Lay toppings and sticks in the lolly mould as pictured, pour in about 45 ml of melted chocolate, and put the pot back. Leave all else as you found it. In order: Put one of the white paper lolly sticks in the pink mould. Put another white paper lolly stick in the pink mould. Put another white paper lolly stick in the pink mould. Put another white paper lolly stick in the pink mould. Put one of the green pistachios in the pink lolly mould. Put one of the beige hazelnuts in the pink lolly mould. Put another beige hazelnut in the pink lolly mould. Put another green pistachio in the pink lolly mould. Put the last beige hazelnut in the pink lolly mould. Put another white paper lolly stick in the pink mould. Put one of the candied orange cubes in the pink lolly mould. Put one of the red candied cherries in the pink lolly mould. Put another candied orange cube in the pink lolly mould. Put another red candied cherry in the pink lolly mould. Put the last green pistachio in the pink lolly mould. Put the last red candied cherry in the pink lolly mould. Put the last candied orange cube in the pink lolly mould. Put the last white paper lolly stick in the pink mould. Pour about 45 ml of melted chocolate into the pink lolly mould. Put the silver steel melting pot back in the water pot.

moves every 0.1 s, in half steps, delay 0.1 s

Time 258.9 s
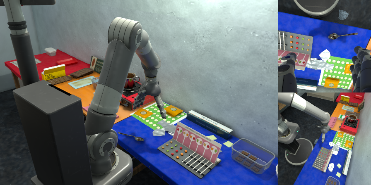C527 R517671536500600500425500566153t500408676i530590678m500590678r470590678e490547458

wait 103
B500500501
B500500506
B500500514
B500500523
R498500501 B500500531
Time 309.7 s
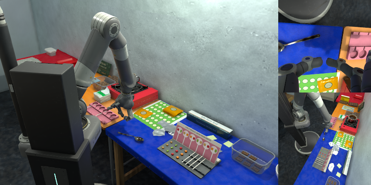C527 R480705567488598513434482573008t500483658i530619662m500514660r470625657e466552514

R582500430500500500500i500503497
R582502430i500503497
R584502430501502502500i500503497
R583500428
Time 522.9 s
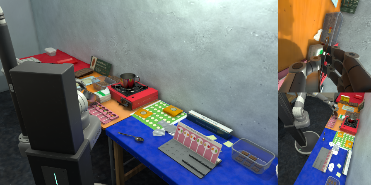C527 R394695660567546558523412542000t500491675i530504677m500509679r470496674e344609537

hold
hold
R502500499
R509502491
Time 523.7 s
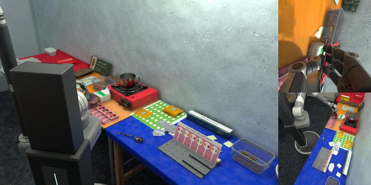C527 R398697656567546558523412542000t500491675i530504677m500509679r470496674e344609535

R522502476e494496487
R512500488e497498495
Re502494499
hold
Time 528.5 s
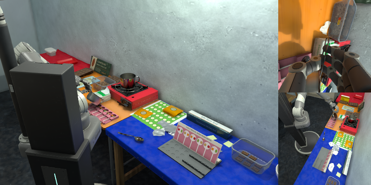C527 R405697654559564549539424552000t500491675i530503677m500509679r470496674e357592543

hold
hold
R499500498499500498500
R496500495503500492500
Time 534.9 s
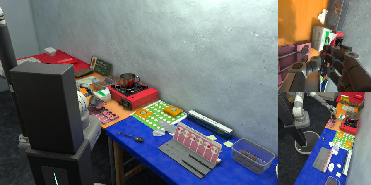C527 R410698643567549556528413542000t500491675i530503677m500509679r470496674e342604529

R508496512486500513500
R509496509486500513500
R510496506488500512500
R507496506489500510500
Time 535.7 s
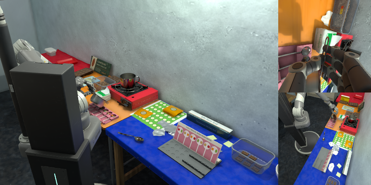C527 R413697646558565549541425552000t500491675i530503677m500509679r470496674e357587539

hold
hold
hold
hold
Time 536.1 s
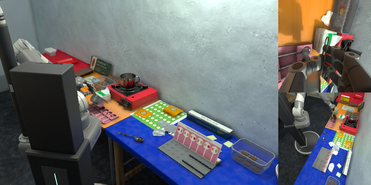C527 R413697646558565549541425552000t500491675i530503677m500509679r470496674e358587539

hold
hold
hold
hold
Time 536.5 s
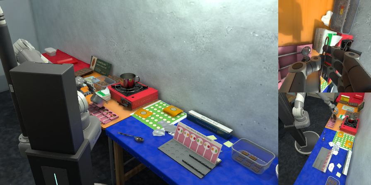C527 R413697646558565549541425552000t500491675i530503677m500509679r470496674e358587540

hold
hold
R499500498
R497502495504500494500
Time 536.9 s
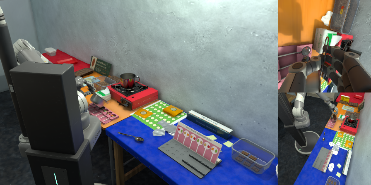C527 R413697646558565549541425552000t500491675i530503677m500509679r470496674e358587539

R494502492507500488500
R489502490510500484500
R490500489512500483500
R490502489512500483500r500498499
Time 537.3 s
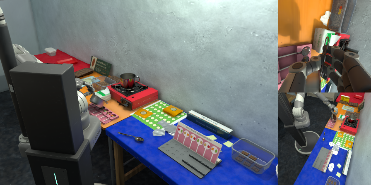C527 R412697645562559552536420548000t500491675i530503677m500509679r470496674e350594535

R489502492511500486500e460554470
R493502494506500490500e478530482
hold
hold
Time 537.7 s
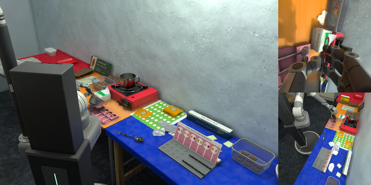C527 R410698644567548557528413541000t500491675i530503677m500509679r470496674e342604529

hold
hold
hold
hold
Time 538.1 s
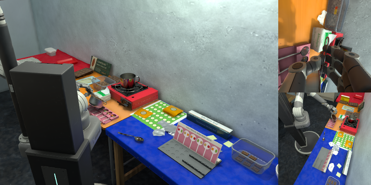C527 R410698643567548557528413541000t500491675i530503677m500509679r470496674e341605529

R501498497
R508498489
R517498481
R526498470
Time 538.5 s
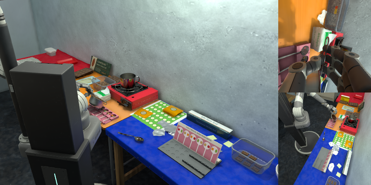C527 R410698643567548557528413541000t500491675i530503677m500509679r470496674e341605528

R533498462
R530498466
R522500476
R510500489
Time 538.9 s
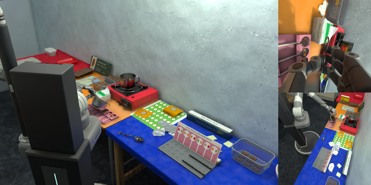C527 R417698635567548557528413541000t500491675i530503677m500509679r470496674e339605524

hold
hold
R500498500
hold
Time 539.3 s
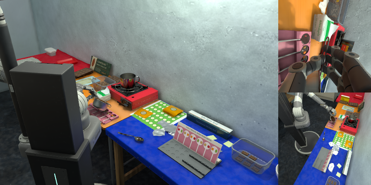C527 R418698634567548557528413541000t500491675i530503677m500509679r470496674e339606523

hold
hold
hold
hold
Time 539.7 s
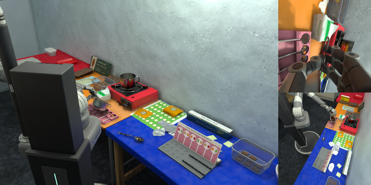C527 R418698634567548557528413541000t500491675i530503677m500509679r470496674e339605523

hold
hold
hold
hold
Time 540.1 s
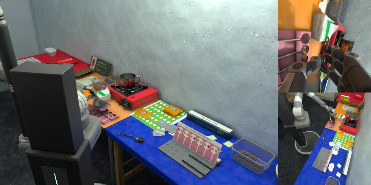C527 R418698634567548557528413541000t500491675i530503677m500509679r470496674e339605523

hold
hold
hold
hold
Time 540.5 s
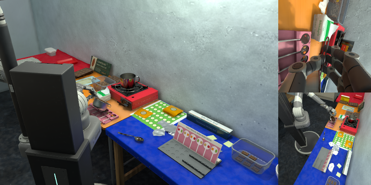C527 R418698634567548557528413541000t500491675i530503677m500509679r470496674e339605523

hold
hold
hold
hold
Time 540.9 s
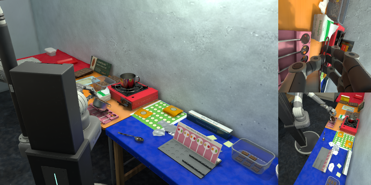C527 R418698634567548557528413541000t500491675i530503677m500509679r470496674e339605523

hold
hold
hold
hold
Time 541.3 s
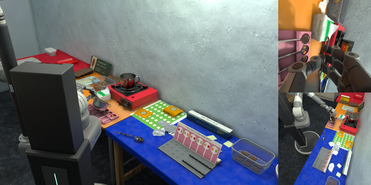C527 R418698634567548557528413541000t500491675i530503677m500509679r470496674e339605523

hold
hold
hold
hold
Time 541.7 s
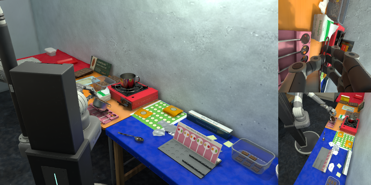C527 R418698634567548557528413541000t500491675i530503677m500509679r470496674e339605523

hold
hold
hold
hold
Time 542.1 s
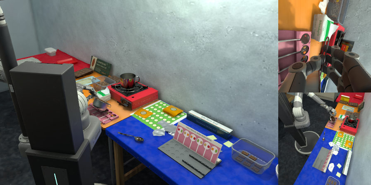C527 R418698634567548557528413541000t500491675i530503677m500509679r470496674e339605523

hold
hold
hold
hold
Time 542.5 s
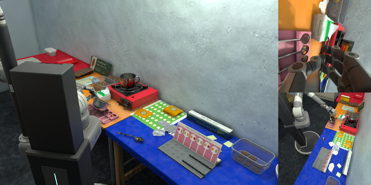C527 R418698634567548557528413541000t500491675i530503677m500509679r470496674e339605523

hold
hold
hold
hold
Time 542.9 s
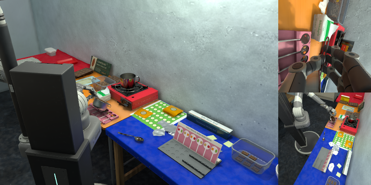C527 R418698634567548557528413541000t500491675i530503677m500509679r470496674e339605523

hold
hold
hold
hold
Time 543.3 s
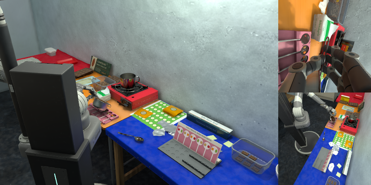C527 R418698634567548557528413541000t500491675i530503677m500509679r470496674e339605523

hold
hold
hold
hold
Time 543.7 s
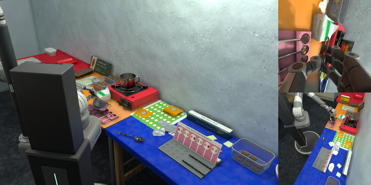C527 R418698634567548557528413541000t500491675i530503677m500509679r470496674e339605523

hold
hold
hold
hold
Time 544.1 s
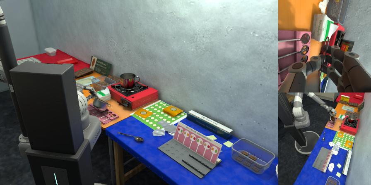C527 R418698634567548557528413541000t500491675i530503677m500509679r470496674e339605523

hold
hold
hold
hold
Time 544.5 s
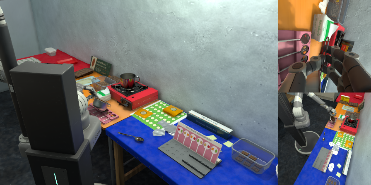C527 R418698634567548557528413541000t500491675i530503677m500509679r470496674e339605523

hold
R504498505494498505500
R507498510487498510500
R510496513484498514500
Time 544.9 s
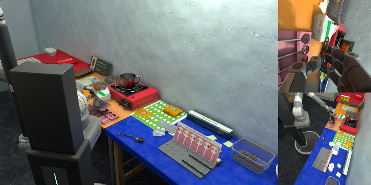C527 R418698635566550556529414542000t500491675i530503677m500509679r470496674e340603524

R508494512484500514500
R509494509486500513500
R511496508486500513500
R507498506490500511500
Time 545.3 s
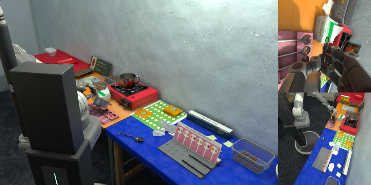C527 R420697637560562551537422551000t500491675i530503677m500509679r470496674e352589533

R504498505493500508500
hold
R500498500496500502500
R502498499
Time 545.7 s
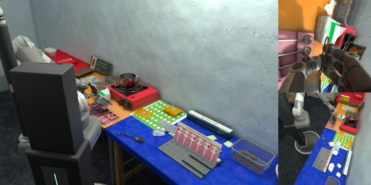C527 R421697638556568548542427555000t500491675i530503677m500509679r470496674e360582537

hold
hold
hold
hold
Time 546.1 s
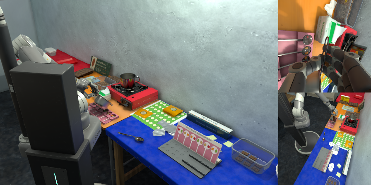C527 R421697638555568547542428555000t500491675i530503677m500509679r470496674e361581537

hold
hold
hold
hold
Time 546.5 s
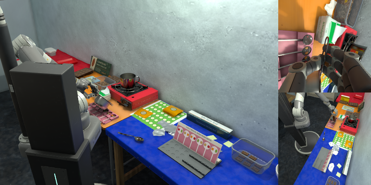C527 R421697638555568547542428555000t500491675i530503677m500509679r470496674e361581537

hold
hold
R499500498499500498500
R496502495503500492500
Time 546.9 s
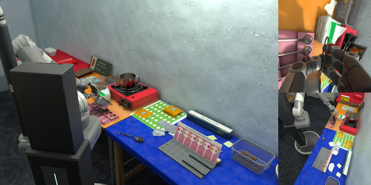C527 R421697638555568547542428555000t500491675i530503677m500509679r470496674e361581537

R492500493509500487500
R489500490512500483500
R488502488514500482500
R488502488516500482500
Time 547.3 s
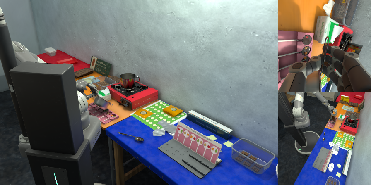C527 R420697637560561551536422550000t500491675i530503677m500509679r470496674e351590532

R488502488514500482500
R494502492507500488500
hold
hold
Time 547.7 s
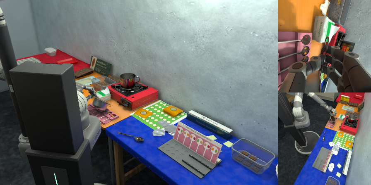C527 R417698635566549557528414542000t500491675i530503677m500509679r470496674e339605523

R500498500499500498500
hold
hold
hold
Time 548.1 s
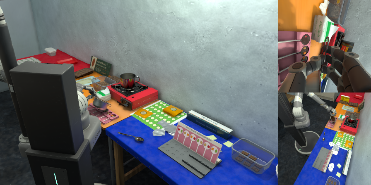C527 R418698635567548557527413542000t500491675i530503677m500509679r470496674e339605523

R501500497
R508500489
R517498481
R526498470
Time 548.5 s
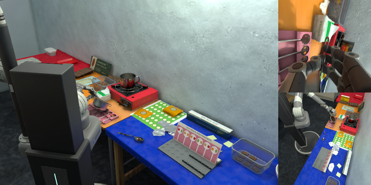C527 R418698634567548557527413542000t500491675i530503677m500509679r470496674e338606523

R531498463
R530498466
R521500475
R512500488
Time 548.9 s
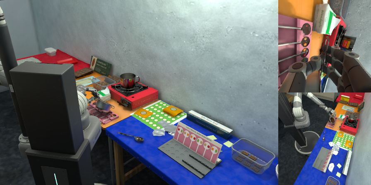C527 R424698627566548557527413542000t500491675i530503677m500509679r470496674e336608518

hold
hold
hold
hold
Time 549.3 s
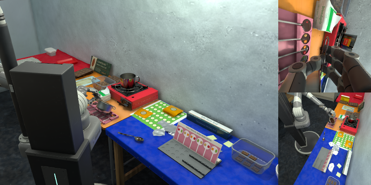C527 R426698625567548557527413542000t500491675i530503677m500509679r470496674e336609517

hold
hold
hold
hold
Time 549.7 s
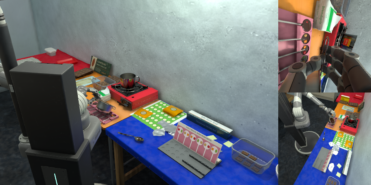C527 R426698625567548557527413542000t500491675i530503677m500509679r470496674e336608517

hold
hold
hold
hold
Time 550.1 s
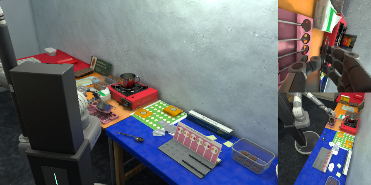C527 R426698625567548557527413542000t500491675i530503677m500509679r470496674e336608517

hold
hold
hold
hold
